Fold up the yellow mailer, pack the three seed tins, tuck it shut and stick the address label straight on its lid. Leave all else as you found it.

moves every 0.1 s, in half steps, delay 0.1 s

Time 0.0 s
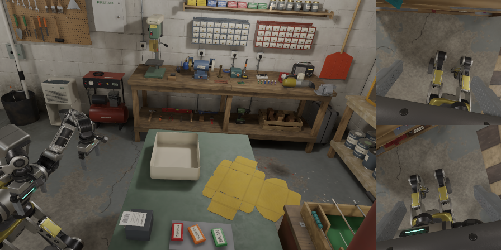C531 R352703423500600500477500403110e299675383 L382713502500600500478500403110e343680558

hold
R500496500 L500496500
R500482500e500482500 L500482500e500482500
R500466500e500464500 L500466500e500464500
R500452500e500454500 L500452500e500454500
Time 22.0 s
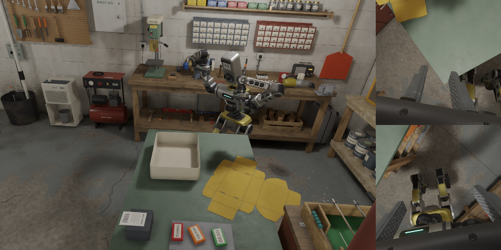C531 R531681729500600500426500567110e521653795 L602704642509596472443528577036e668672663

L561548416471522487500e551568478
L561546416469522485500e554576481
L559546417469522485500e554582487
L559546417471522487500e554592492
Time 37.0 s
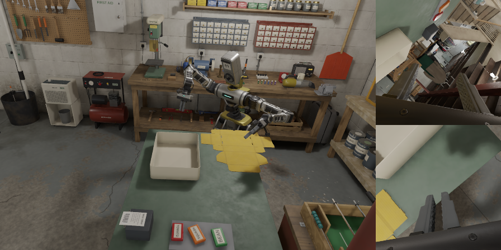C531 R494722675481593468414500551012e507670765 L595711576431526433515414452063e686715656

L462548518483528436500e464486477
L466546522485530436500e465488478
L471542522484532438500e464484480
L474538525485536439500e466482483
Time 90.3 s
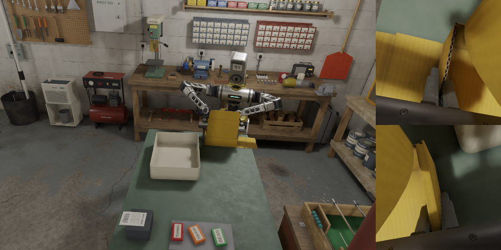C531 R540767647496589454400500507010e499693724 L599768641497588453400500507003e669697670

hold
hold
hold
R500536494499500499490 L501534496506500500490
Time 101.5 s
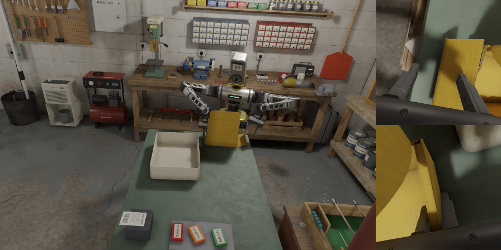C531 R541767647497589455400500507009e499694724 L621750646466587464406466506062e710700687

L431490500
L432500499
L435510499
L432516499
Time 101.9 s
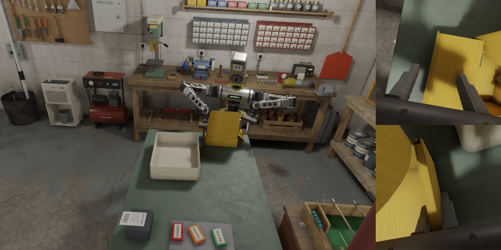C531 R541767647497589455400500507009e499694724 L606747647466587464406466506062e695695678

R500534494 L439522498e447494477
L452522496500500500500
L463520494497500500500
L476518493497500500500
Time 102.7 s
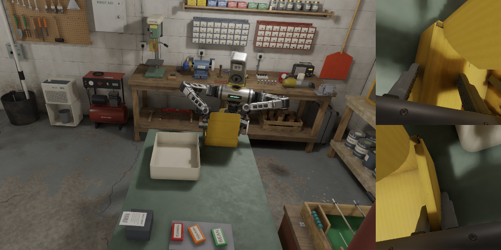C531 R541767647497589455400500507009e499694724 L594754647466586461406466506062e683696673

L501530496499500493500
L504532490497500486500
L509532486496500476500
L516532485493498470500
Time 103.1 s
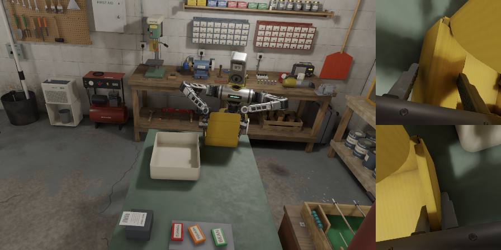C531 R541767647497589455400500507009e499694724 L595760646475588459403475507062e679697672

L521528485491498467500
L521526485492498469500
L519524488495498472500
L511522492496500482500
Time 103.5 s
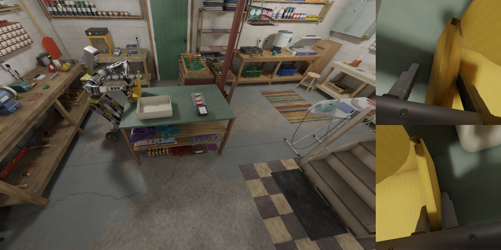C546 R336764611545589505512500401009e269691555 L329761668547588501513495401062e288692736

L505518504
hold
hold
hold
R506534501501500494490 L504502499501500502460
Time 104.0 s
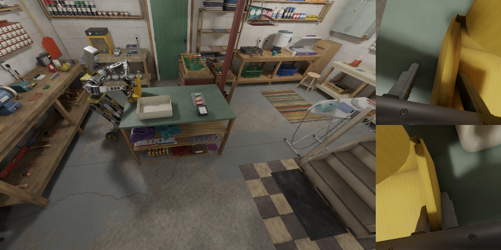C546 R336764611545589505512500401009e269691555 L329763669547588506513500401062e289693733

L504498499501500502460
L503500501500498500460
L504502509500498500473
L503508501
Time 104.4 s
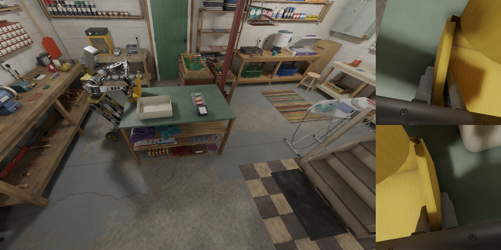C546 R337764612545589506513500401009e270691556 L329762670547588506514499401012e289692733

R506534494 L504514495
L504520495e502500492
L504524495e503504491
L504526495
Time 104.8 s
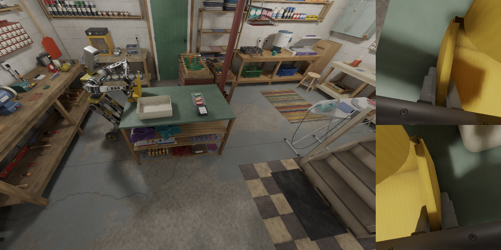C546 R337764612545589506513500401009e270691556 L329762670547588506513500401009e288691733

hold
hold
R506534494501502494508 L504532495500502500508
L504540495
L504542495500502500508
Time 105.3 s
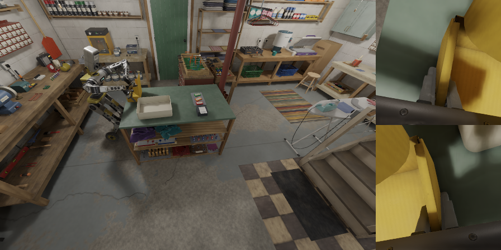C546 R337764612545589506513500401009e270691556 L329763670547588507514501401010e289692732

L504542495
L504544495
L506546494
hold
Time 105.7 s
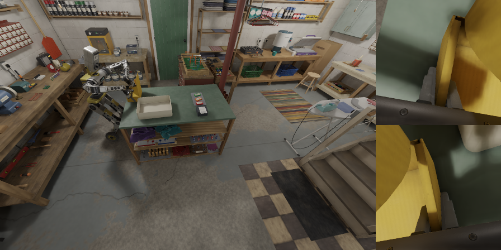C546 R337764612545589506513500401009e270691556 L329764670545589507514501401010e289692732

hold
hold
R506520498501502494504 L503524498501500497504
R506504501501500494500 L504504499
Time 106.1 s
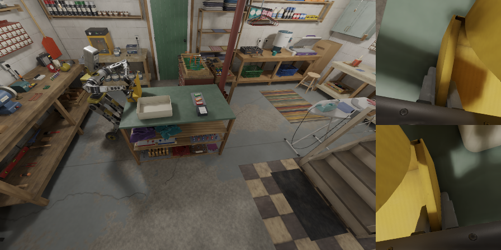C546 R337764612545589506513500401010e270691556 L329764670545589506514500401010e289693732

R504486502 L504484499
R504466502501502494500 L504464499
R496446501 L499446498499502498500
R481440496500506500500 L491440494500506500500
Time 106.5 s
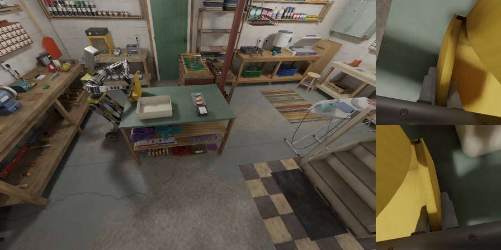C546 R337760612547588506512500401009e269690555 L330759670546588507513501401009e288691733

R452452488500514500500 L479452485500512500500
R426470481500520500500e459474474 L465470480500518500500
R426484481500520500500e462480475 L464482481498518501500
R444490487501514502500e471488481 L470490484498514501500
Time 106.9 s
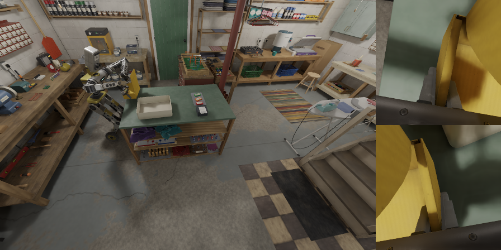C546 R324750609547588500501500400009e260684550 L324750667547588501502501400009e285685736

R468498492501508502500 L483498489498508501500
hold
R498502501
hold
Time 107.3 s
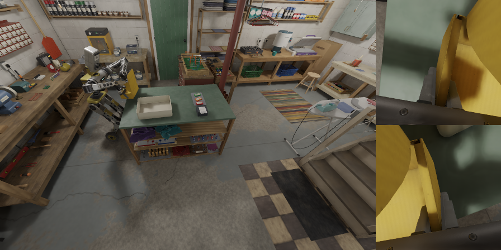C546 R320749607547588499497500400009e258683548 L322749666547588499498500400009e285685736

hold
B500500496
B500500489
B500500481
B499500474
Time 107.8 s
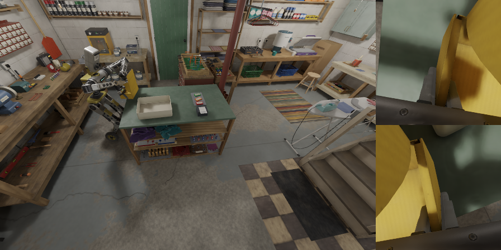C546 R319749605547588498495500400009e256683547 L322749664547588498496500400009e286685735

L501500497 B499500467
L499500496 B499500460
R500502500 B499500453
B499500446
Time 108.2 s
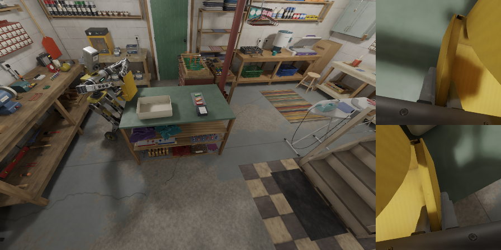C546 R312749593546588493485500401009e245683543 L322749651546588494486500401009e292685727

R498500501 B499500440
R498500501500502500500 B499500435
B499500431
L498500497500500500500 B499500426
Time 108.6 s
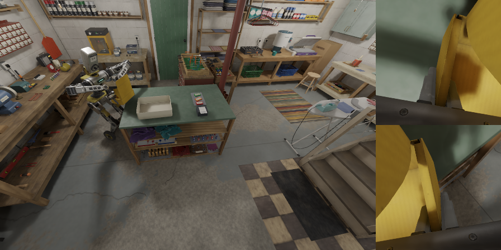C546 R296749572544588483464500407009e218683537 L317749627544588484465500406009e305685705

B498500423
B498500420
B498500418
R501500502 B499500416
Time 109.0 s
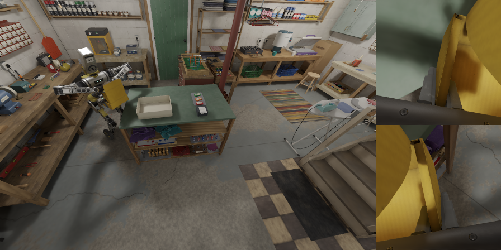C546 R272749553539588473443500418009e188683538 L306749602539588474444501417009e313685680

B499500415
B498501415
B498501416
B498500417
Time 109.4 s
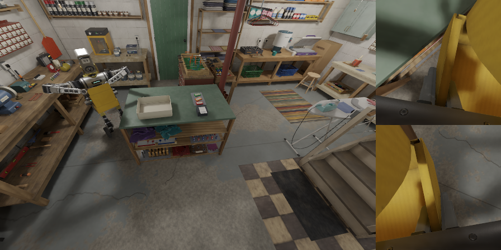C546 R243749540531588464424500435009e158683546 L288749578531588465425501434009e315685653

B499500419
B499500422
B499500426
B498500430
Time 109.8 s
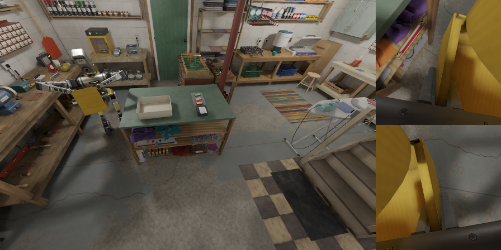C546 R218750535522588459412500452009e138683556 L269749563523588459413501451009e311685633

B499500434
B499500439
L500500500 B499500445
B499500451
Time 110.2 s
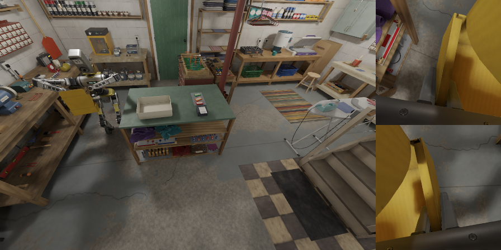C546 R193750534514588455405500470009e119683572 L249749552515588456405501469009e304685612

B499500458
B499500465
R503500501 B499500472
L500500500 B500500480
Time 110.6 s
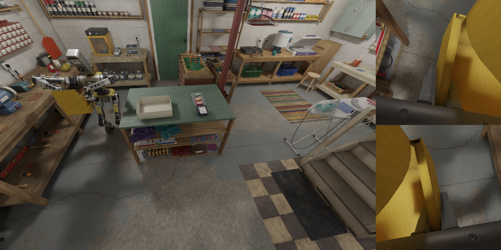C546 R177749537508588454402500482009e106683586 L235749548509588454402501481009e296685599

R504500499 B500500488
B501500495
L501500502 B503500499
R503500501500500500500 B509500500
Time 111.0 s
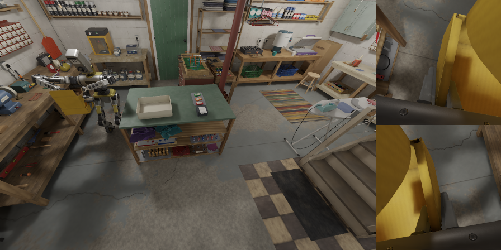C546 R175749537507588453401500484009e105683587 L233749547508588454401500483009e295685596

B516500500
B523500500
B529500500
B535500500
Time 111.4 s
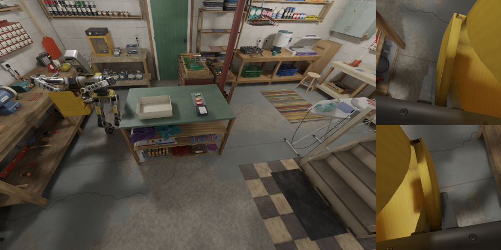C546 R176749530507588453401500484009e106683582 L234749540508588454401500483009e296685591

R502502499 B541500500
B547500500
B552500500
B556500500
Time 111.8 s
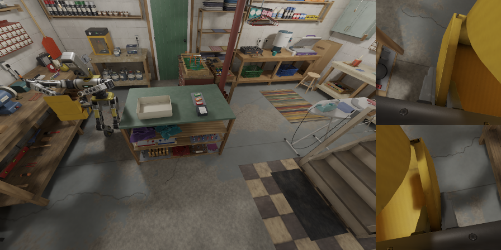C546 R179749512507588453401500484009e109683565 L237749522508588454401500483009e298685574

B560500499
B563500499
B567500500
B570500500
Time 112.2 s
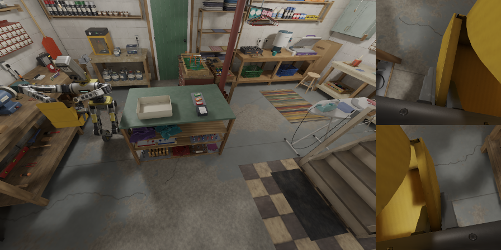C546 R182750486507588453401500484009e112683540 L240749496508588454401500483009e302685548

B572500500
B573500500
B573500500
B574500500
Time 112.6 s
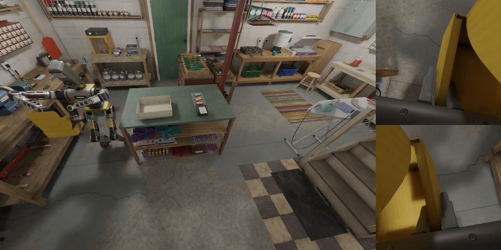C546 R187750456507588453401500484009e117683509 L245749465508588454401500483009e306685518

B574500500
B573500500
B571500500
B568500500
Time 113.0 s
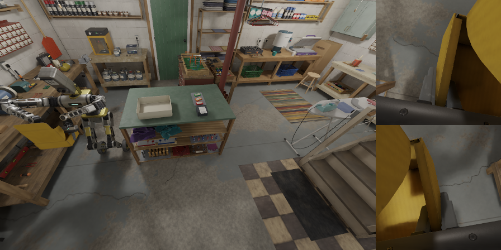C546 R192750421507588454401500484009e123683470 L250749430508588454401500483009e312685479

B565500500
B562500500
B559500500
B555500500
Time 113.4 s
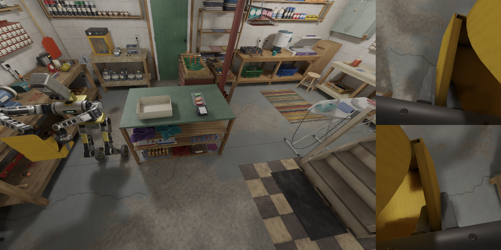C546 R196750394507588454401500484009e127683444 L254749403508588454401500483009e316685452

B550500499
B544500499
B538500500
B532500501
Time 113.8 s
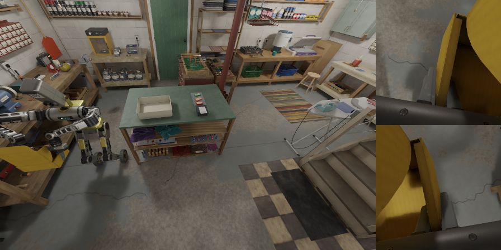C546 R199750374507588454401500484009e129683424 L257749384508588454401500484009e319685433

B527500500
B520500500
B513500500
B507500500
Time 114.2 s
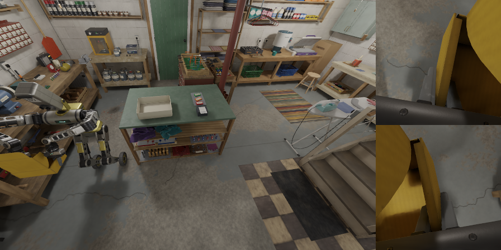C546 R200750366507588454401500484009e131683416 L258749375508588454401500483009e320685425

B504500502
B506500506
B511500513
B518500521
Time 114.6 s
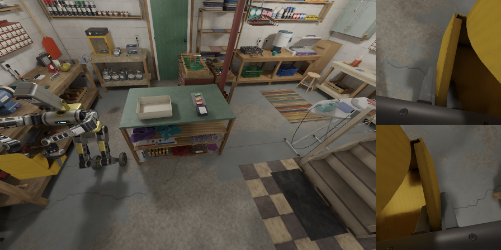C546 R202749363508588453401500483009e131683413 L260749373509588454402500482009e321685423

R503500498 B524501528
B530501534
B536501540
B541501546
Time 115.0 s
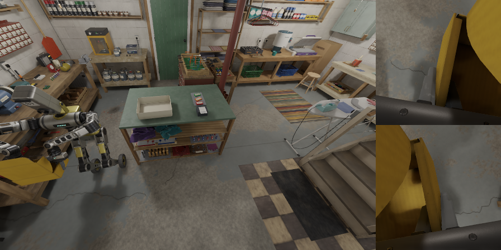C546 R218749348512588454404500473009e143683390 L274749364514588455404500472009e330685420

B545502551
R504500499 L500500500 B550503557
B554503562
R504502499 B558504567
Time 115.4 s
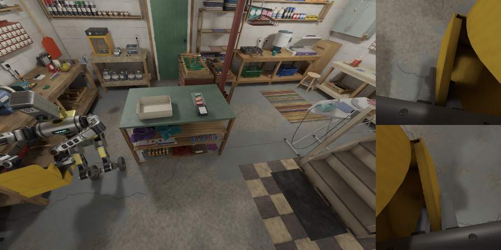C546 R246749328520588457410500457009e165683356 L299749353521588458410500456009e344685418

B562504571
R504500502500500500500 L500500500 B565504575
B568505578
B570506580
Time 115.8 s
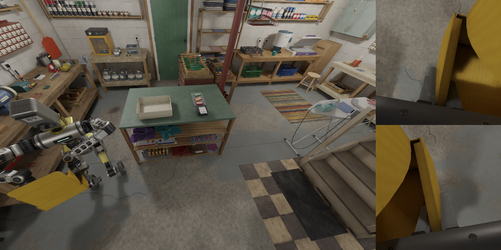C546 R282750311528588462419500441009e192683328 L329749346528588463420501440009e359685418

B572506582
B573505584
B574505585
B574506586
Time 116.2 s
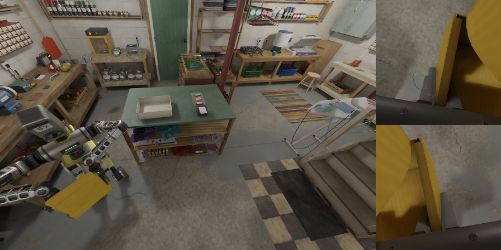C546 R338750299537588471439500421009e254683287 L374749345538588472440501420009e385685424

B574506586
B574506585
B573506584
B572506582
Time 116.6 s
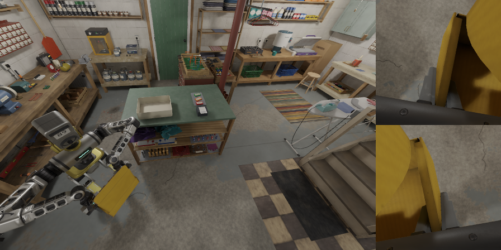C546 R391750302543588481461500408009e312683270 L414749356543588483462501408009e405685435

B570505580
B567505577
B564504574
B561504570
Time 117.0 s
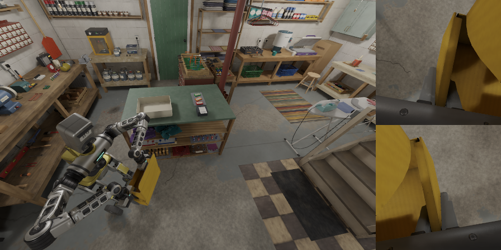C546 R437750317546588492483500401009e368683267 L447749375546588493484500401009e419685449

B557503566
B553503561
B549503556
R498500501 B545502551
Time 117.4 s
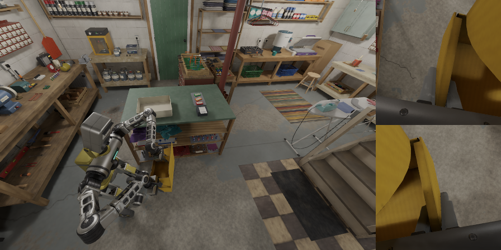C546 R467750333547588500500500400009e402683271 L467749392547588501501500400009e427685459

B539501545
B534501539
L498498497 B528501533
B523501526
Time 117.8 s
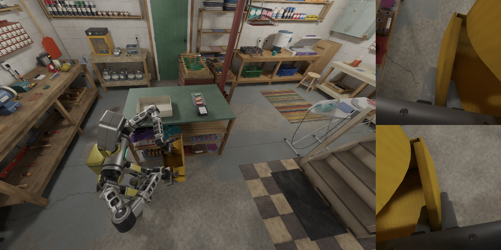C546 R488750350547588506513500401009e434683280 L480749408546588507514500401009e432685470

B517500519
R497498499 B511500513
L499498496
B502500501
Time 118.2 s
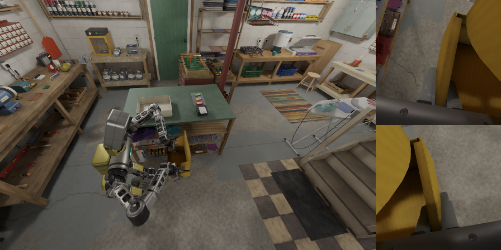C546 R496750357546588508518500402009e448683286 L485749415546588509519500402009e435685475

B504500500
B508500500
B512500500
R501500502 B515500500
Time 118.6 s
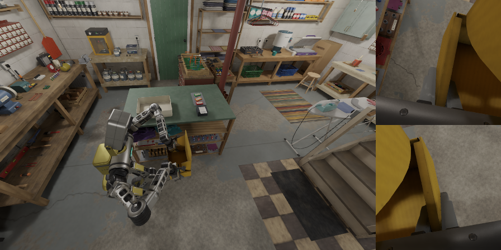C546 R499750357546588508518500402009e451683286 L488749415546588509519500402009e438685476

B519500501
B522500501
B525500501
B528500500
